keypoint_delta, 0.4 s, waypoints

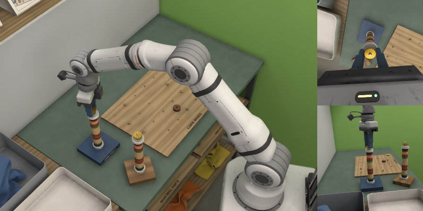R -232 1135 963, -1 100 0, 19 0 98, 29. Base. Camera 2175, 0 76 65, 100 0 0

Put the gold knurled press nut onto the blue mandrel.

R501499499498500491504500510 B500500500
